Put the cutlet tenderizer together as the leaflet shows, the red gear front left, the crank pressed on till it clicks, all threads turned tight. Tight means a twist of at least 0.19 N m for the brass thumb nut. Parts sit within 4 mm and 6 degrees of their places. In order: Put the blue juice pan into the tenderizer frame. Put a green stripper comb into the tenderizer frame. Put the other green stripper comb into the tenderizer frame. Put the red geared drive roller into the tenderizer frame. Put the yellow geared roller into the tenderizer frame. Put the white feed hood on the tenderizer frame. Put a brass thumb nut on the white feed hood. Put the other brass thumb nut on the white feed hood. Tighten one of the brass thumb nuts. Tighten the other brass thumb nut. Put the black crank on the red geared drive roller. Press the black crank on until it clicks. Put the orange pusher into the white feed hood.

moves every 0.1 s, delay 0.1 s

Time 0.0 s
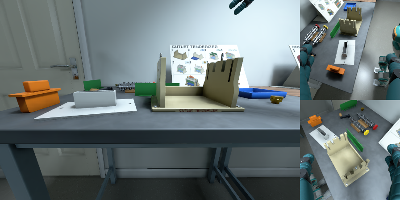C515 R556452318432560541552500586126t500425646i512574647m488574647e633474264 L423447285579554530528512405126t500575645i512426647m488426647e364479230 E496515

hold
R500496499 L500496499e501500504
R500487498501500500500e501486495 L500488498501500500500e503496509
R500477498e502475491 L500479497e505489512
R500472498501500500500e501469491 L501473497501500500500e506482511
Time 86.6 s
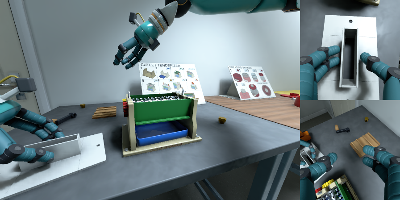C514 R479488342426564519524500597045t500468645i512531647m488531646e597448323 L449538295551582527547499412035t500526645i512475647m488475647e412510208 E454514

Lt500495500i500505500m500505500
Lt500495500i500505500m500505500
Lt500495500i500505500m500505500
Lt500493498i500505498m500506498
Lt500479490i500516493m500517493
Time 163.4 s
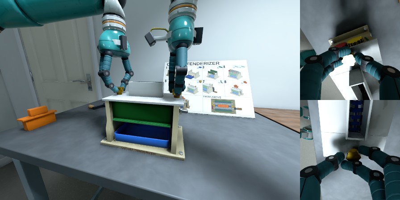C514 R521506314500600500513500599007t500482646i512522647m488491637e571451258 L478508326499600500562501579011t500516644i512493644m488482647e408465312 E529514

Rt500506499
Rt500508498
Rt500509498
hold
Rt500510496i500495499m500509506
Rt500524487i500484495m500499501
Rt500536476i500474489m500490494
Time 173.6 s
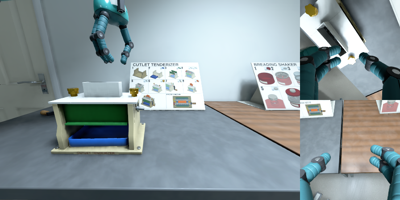C514 R610488279499564577600500501071t500456646i512544647m488544646e621448160 L479488326499600501562500578032t500525645i512476647m488476647e409452311 E529514

hold
hold
hold
hold
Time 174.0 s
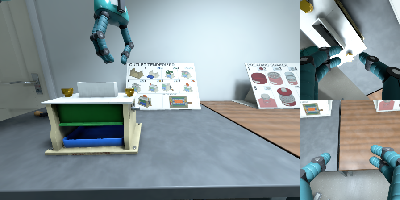C514 R610488279499564577600500501071t500456646i512544647m488544646e621448160 L479488326499600501562500578032t500525645i512476647m488476647e410452311 E529514

L490504503500499501500t500504500i500496500m500496500
L478509507501498501500t500508500i500493500m500493500
L465514511502496502500t500507500
L457517513502496502500
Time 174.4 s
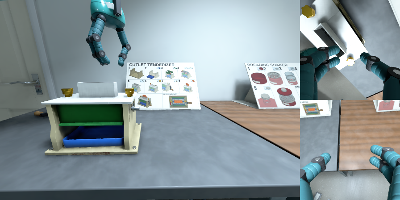C514 R610488279499564577600500501071t500456646i512544647m488544646e621448160 L474489327498600501561500579039t500528646i512473647m488473647e406453309 E529514

L454519515502495503500m500498500
L453519515502495503500
L452519515502495503500
L452519515502495503500
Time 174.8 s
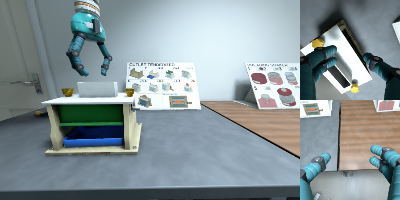C514 R610488279499564577600500501071t500456646i512544647m488544646e621448160 L455497333495600504555500583046t500532646i512469647m488469647e392452300 E529514

L452519515502495503500
L452519515502495503500
L453519515502495504500
L453519516502496504500
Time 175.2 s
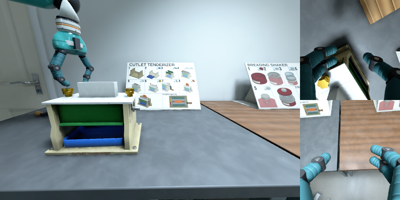C514 R610488279499564577600500501071t500456646i512544647m488544646e621448160 L434506340490599506549500587047t500533646i512469647m488469647e383449289 E529514

L453519516502496503500
L452519515502495503500
L452519515502495503500
L453519515502495504500
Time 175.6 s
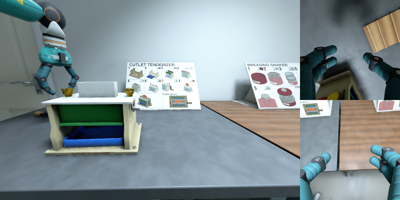C514 R610488279499564577600500501071t500456646i512544647m488544646e621448160 L413514347485599507543500591047t500533646i512469647m488469647e379447282 E529514

L453519515501495504500
L453519515501495503500
L454519515502495503500
L456518514502496503500
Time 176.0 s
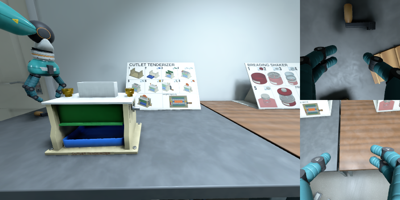C514 R610488279499564577600500501071t500456646i512544647m488544646e621448160 L393522353480598507536500593047t500533646i512469647m488469647e379447281 E529514

L464515511501497503500
L474510508501497503500
L487505505
L496502502
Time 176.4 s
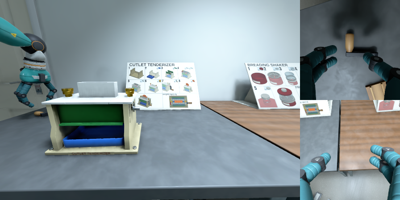C514 R610488279499564577600500501071t500456646i512544647m488544646e621448160 L377528358476597507530500595047t500533646i512469647m488469647e379450283 E529514

hold
hold
L498509499500499500500
L495519499
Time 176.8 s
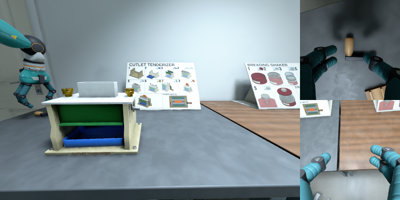C514 R610488279499564577600500501071t500456646i512544647m488544646e621448160 L376529359475597508530500595047t500533646i512469647m488469647e379450284 E529514

L494526500500499500500
L494526502
L495522502
L496515501
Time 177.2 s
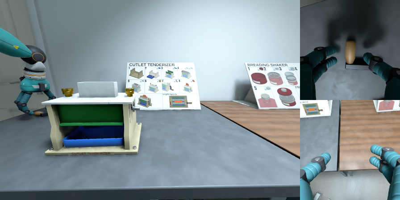C514 R610488279499564577600500501071t500456646i512544647m488544646e621448160 L373539359475597507529500596047t500533646i512469647m488469647e379454286 E529514

L498508500
Lt500496500i500505500m500504501
Lt500495500m500504501
Lt500495500i500506500
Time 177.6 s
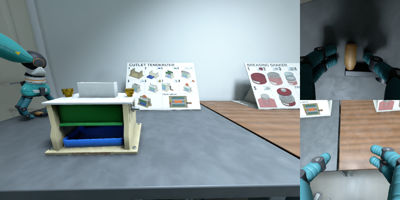C514 R610488279499564577600500501071t500456646i512544647m488544646e621448161 L372542359475597507528500596045t500532646i512470647m488470646e379455287 E529514

Lt500495500i500506500m500504501
Lt500495500i500506500
Lt500495500i500506500
Lt500495500i500506500m500504501
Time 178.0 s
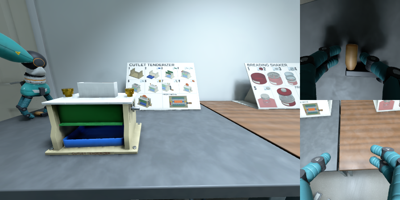C514 R610488279499564577600500501071t500456646i512544647m488544646e621448161 L372542359475597507528501596034t500525646i512477647m488471646e380455287 E529514

Lt500495500i500506500
Lt500495500i500506500
Lt500495500i500506500m500500501
Lt500494498i500506498m500505499
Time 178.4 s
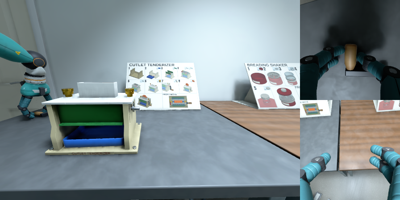C514 R610488279499564577600500501071t500456646i512544647m488544646e621448161 L372542359475597506528501596025t500520646i512483647m488471646e380455287 E529514

Lt500480490i500516492m500517495
Lt500468481i500527486m500529490
Lt500466478i500531483m500527490
Lt500468481i500533483
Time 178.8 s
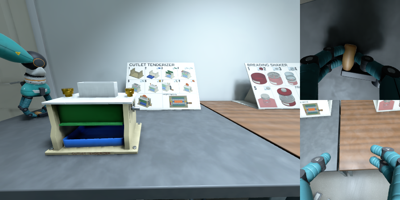C514 R610488279499564577600500501071t500456646i512544647m488544646e621448160 L372542359475597507528501596015t500514643i512484646m488480644e380455287 E529514

Lm500522492
hold
hold
L500492500
L500481500
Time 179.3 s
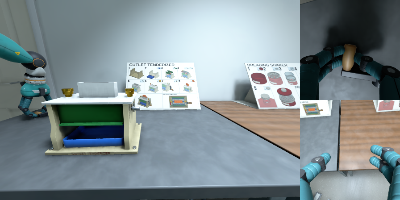C514 R610488279499564577600500501071t500456646i512544647m488544646e621448160 L372542359475596507529500596015t500514643i512484646m488481644e380455287 E529514

L500470501t500471483i500532484m500520492
L500464500500501499500t500476487i500528487m500516494
L500456500500502500500t500478489i500526488m500514495
L500450500500503500500
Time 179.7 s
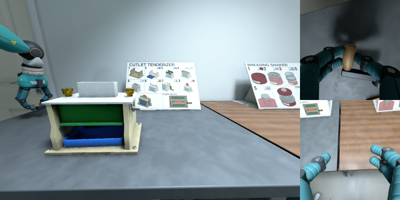C514 R610488279499564577600500501071t500456646i512544647m488544646e621448160 L372531359475597508529500596015t500514643i512484646m488481644e379451284 E529514

L500447500500504500500
L500446499500504500500
L503446499500505500500
L507447498500508500500
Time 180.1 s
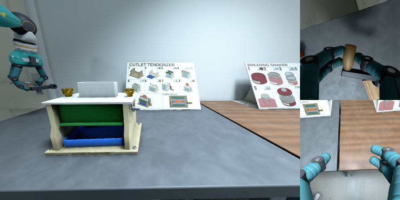C514 R610488279499564577600500501071t500456646i512544647m488544646e621448160 L373509359476597509534499594015t500515644i512484646m488481644e378445279 E529514

L516451496499512500500t500474487i500528487m500517494
L525455494499516500500t500478489i500525488m500514495
L535464492500521500500t500476488i500527487m500515494
L542472490500525500500t500472485i500529486m500518493
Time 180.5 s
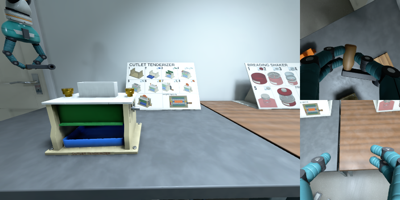C514 R610488279499564577600500501071t500456646i512544647m488544646e621448160 L379487357478597513550500586015t500515644i512484646m488481644e378442277 E529514

L548481489500527500500t500473486
L550488489500528500500t500473485
L551494489500528500500t500470482i500532483m500521491
L552498489500528500500t500468481i500533482m500522490
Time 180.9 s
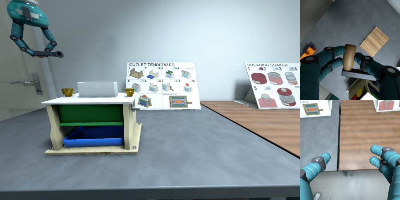C514 R610488279499564577600500501071t500456646i512544647m488544646e621448160 L399478353484596521580500560015t500515644i512484646m488481644e378440275 E529514

L553500489499528499500
L552500488499528499500t500470483i500531484m500520491
L552500489500528500500t500475488i500527487m500516494
R498501501500500501500t500504500i500496500m500496500 L552500489500528500500t500478490i500525489m500513495
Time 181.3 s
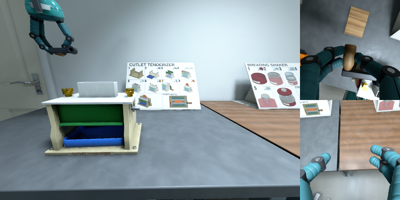C514 R610488279499564577600500501071t500456646i512544647m488544646e621448160 L422478348494597525597500523015t500515644i512484646m488481644e379442279 E529514

R489503504497498504500t500512500i500488500m500488500 L552500489499527499500
R479506507494496509500i500488500m500488500 L552500489499527499500t500477489e515511526
R467510512491493513500t500512500i500488500m500488500 L552500489500528500500
R458513515489492517500t500512500i500488500m500488500 L552500489500528500500
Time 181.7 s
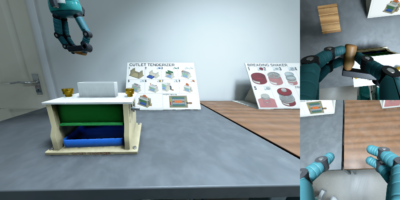C514 R605489280493567574600507504053t500465646i512535647m488535647e622449164 L445478343505597525598500481015t500515645i512485646m488481644e384448289 E529514

R454514517488491519500t500513500i500488500m500488500 L552501489500528500500
R453514518488491520500t500513500i500488500m500488500 L552500490500528499500
R452514517488491520500t500506500i500490500m500493500 L552500489500528499500
R452515517488490520500t500505500i500495500m500495500e501516545 L552501489499528500500
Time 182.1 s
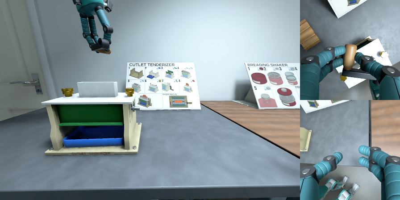C514 R585495287465573559593535513025t500480646i512521647m488521647e626453181 L467477338515597522582501443015t500515645i512485646m488481644e395453302 E529514

R452516517489490521500t500503499 L552503489500528500500
R452515518489491521500t500510497i500495498m500494498 L552506490500528500500
R453516517489491521500t500503499i500498499m500498499 L550512490500528500500
R452516517490491521500t500498500i500499500m500499500 L548518490500527499500
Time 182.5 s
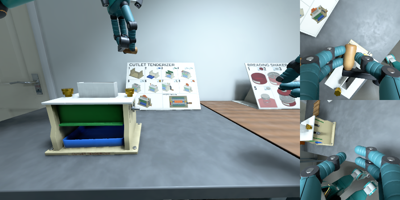C514 R563502294436566539576563516012t500486645i512516646m488516646e625463201 L490479333522597514551501414015t500515645i512485646m488481644e413458313 E529514

R452517517490492521500 L542528492500524499500
R452516517490492521500t500497501 L534538494500521500500
R451516517490491521500e473548540 L521546496500516500500t500476488i500526488m500515494
R451516517491491521500e465558538 L509550498500511499500
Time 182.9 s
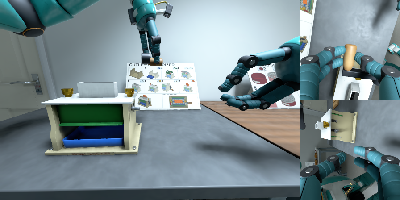C514 R542508301414547520550586513013t500485645i512515646m488515646e618479220 L508491330525597505517500401015t500515645i512485646m488481644e426465319 E529514

R452516517491492521500e456562533 L502552500500507499500t500474486i500527486m500517493
R454516516491493520500e451555529 L500550500500505500500i500527487
R462513513493495517500e455541522 L500540500500503500500t500476488i500526488m500515494
R472510509495496512500e464529514 L500529500500502500500i500525488
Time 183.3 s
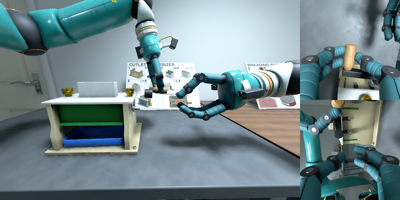C514 R521514308402520503520598504013t500484645i512515646m488515646e600503235 L511512329526597501504500400015t500515645i512485646m488482644e425476319 E529514

R486504504498498506500 L500514500t500477489m500513495
R495502501 L500505499500501500500
hold
hold
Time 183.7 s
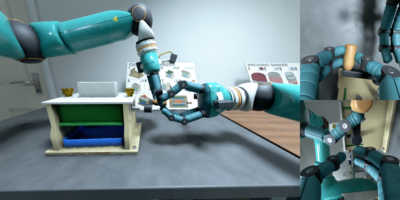C514 R514517310400509498509600500013t500484645i512515646m488515646e591511239 L511520329526597501501500400015t500516645i512485646m488482644e424480318 E529514

hold
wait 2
L500499501
hold
hold
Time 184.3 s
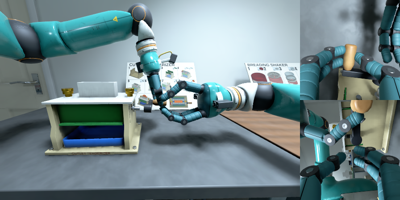C514 R514517310400509499509600500013t500484645i512515646m488515646e591511239 L511520329526597500501500400015t500516645i512485646m488482644e424480318 E529514

hold
L495500500500497500500
L490500499500494501500
R500500500 L489500499500494501500
L491500500500496501500
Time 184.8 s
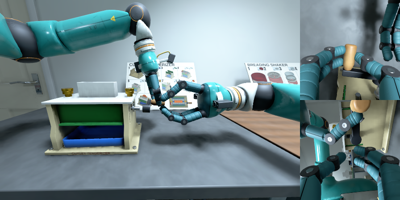C514 R514517310400509499509600500013t500484645i512515646m488515646e591511239 L509520329525597502506500400015t500516645i512485646m488482644e422480318 E529514

L493500500
L494500500500499500500
L494500500
L494500500
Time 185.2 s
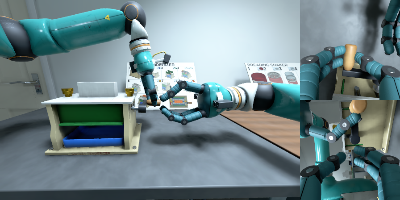C514 R514517310400509499509600501013t500484645i512515646m488515646e591511239 L505520329524597503510500400015t500516645i512485646m488482644e419479317 E529514

hold
hold
hold
R493500501 L497500500t500478489m500514494
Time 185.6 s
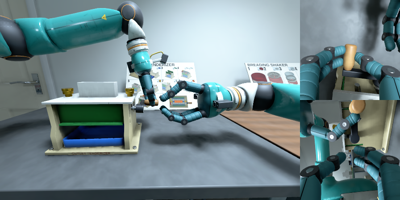C514 R514517310400509499509600500013t500484645i512515646m488515646e591511239 L504520329524597503510500400015t500516645i512485646m488482644e417479317 E529514

R485501502 L494500500
R480501502
R481501502 Lt500476488i500526488m500515494
R482501502 Lt500472485i500528485m500518492
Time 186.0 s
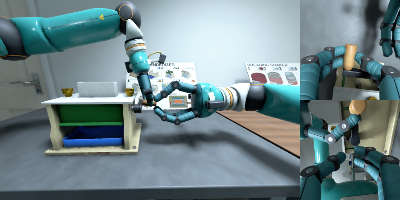C514 R509517311400509498509600500013t500484645i512515646m488515646e588511240 L502520329524597503510500401015t500516645i512485646m488482644e416479316 E529514

R483501502500500501500 Lt500469482i500531483m500521490
R487500501 Lt500468481i500532483m500522490
R492500500 L499500500t500470483i500531484m500520491
R495500500 Lt500475487i500526487m500516493
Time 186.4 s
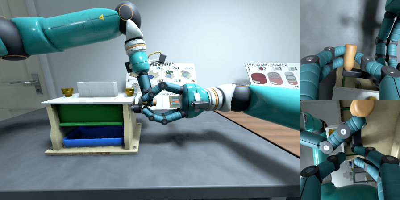C514 R502517312400508498508600501013t500484645i512515646m488515646e584512242 L502520329524597503510500401015t500515644i512485646m488482644e416479316 E529514

R494500499 Lt500478490i500524489m500514495
R492500499
R490499499 L500500500t500474487i500527487m500517493
R488499499i500502502 Lt500471484i500530485m500520491
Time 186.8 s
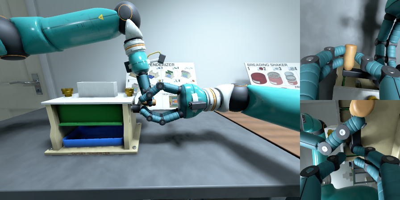C514 R501518312400509499509600500013t500484645i512513645m488515646e584513242 L502520329524597503510500401015t500516645i512485646m488482644e415478316 E529514

R487498499i500502503 Lt500468481i500532482m500522489
Ri500503504
Ri500504505
Ri500505505
R487497499i500506506
R489497499i500507506
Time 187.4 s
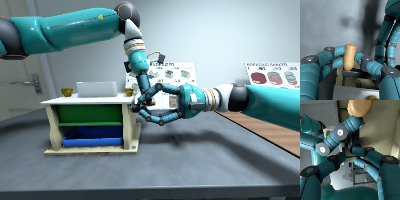C514 R500518312400509500509600500012t500484645i512512644m488515646e584513242 L502520329524597503510500401015t500515644i512485646m488482644e415478316 E529514

R498496499
R508496499i500508505
R520496500
R533496501i500502500 Lt500470484i500531484m500520491
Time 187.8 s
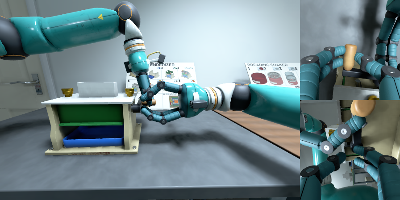C514 R502517312400509499509600500014t500484645i512516649m488515646e585512242 L502520329525597503510500400015t500515644i512485646m488482644e416478316 E529514

R540494501i500497497 L502500500t500476488i500527487m500516493
R542493501i500496497 L504500500t500478490i500524488m500514494
R543492501 L505500500
R543493501 L505500500
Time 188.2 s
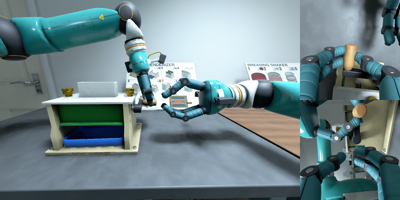C514 R518515312400508499508600500014t500484645i512516647m488515646e590510239 L503520329525597503510500400015t500516645i512485646m488482644e416479316 E529514

R543493501 Lt500476488i500526487m500515493
R542493500 Lt500473486i500528486m500518492
R536493500 Lt500469483i500531484m500521491
R527495501 Lt500468481i500532482m500522489
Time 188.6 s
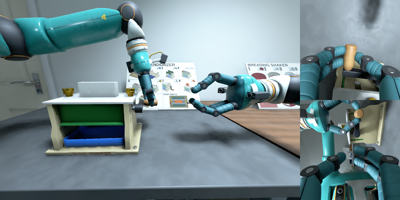C514 R536511312400508499508600500014t500484645i512515647m488515646e595506238 L503520329524597502510500400015t500516645i512485646m488482644e418479317 E529514

R515498501
hold
R501500500
hold
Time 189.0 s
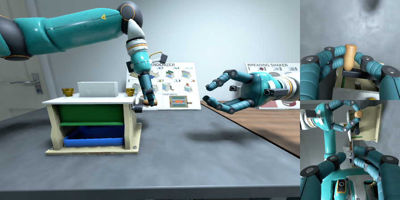C514 R543510312400508498508600501014t500484645i512515647m488515646e596504239 L503520329524597503510500400015t500515644i512485646m488482644e417479317 E529514

hold
hold
hold
R502501500
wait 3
R509497496503502495500 L501501500500500500500t500473486i500527487m500519492
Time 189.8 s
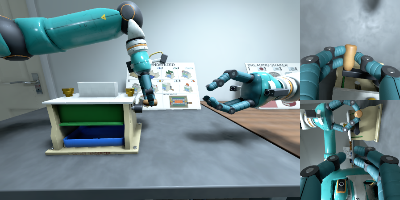C514 R543510312400508498508600501014t500484645i512515647m488515646e596504239 L503520329524597503510500400015t500515644i512485646m488482644e417479316 E529514

R519493491505504489500 L498503500500500502500t500477489i500525489m500516494
R529489486507507483500 L499509498500500507500t500479490i500523489m500514494
R534487482509508478500 L501517496500500512500t500483493i500522490m500511495
R537486480510509476500 L502521492500500515500t500489496i500518492m500507497
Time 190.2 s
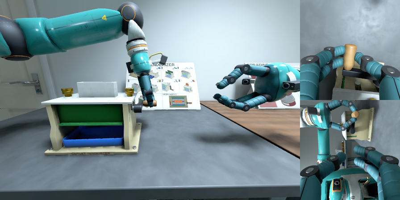C514 R550508309403523505523597506014t500484645i512515647m488515646e605500231 L503522329520598502510500400015t500515644i512484647m488482644e418479317 E529514

R538485479511510476500 L503521489500500516500t500489496i500519492m500508497
R538485479511510476500 L503519487500500517500t500494498i500500501m500500502
R538485479512510476500 L503516484500500516500t500511504i500486505m500496505e531496505
R533488482511508480500 L502512485501500513500i500487505m500496505e525491504
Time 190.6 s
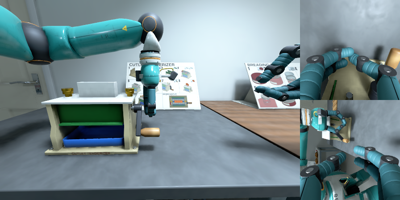C514 R567502301419553525557581514014t500484645i512515647m488515646e620488213 L503530324497600502510502400000t500506641i512498642m488488642e431481320 E529514

R518493490506504489500 L501505491e513493502
hold
hold
R500500501500500500500 L500500500500500500500i500499500
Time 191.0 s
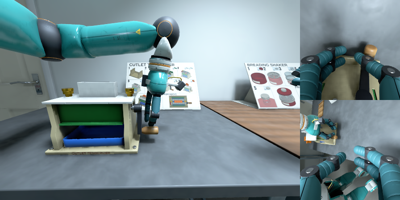C514 R576499296432564537572567517014t500484645i512515647m488515646e625482203 L503533320485599503509504401015t500516645i512485646m488484647e437479321 E529514

hold
R500500499
hold
R504499498501501497500 L501497502
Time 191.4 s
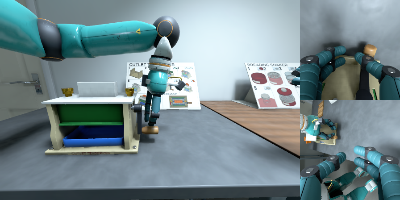C514 R576499296433564537573567517014t500484645i512515647m488515646e625482203 L503533320485599503509504401015t500517645i512484646m488484647e438479321 E529514

R513496493504503492500 L505490504e504486501
R522491487508506487500 L509481505e508478501
R530488482511509482500 L511474503e511478501
R535488479512511478500 L511470501e512475500
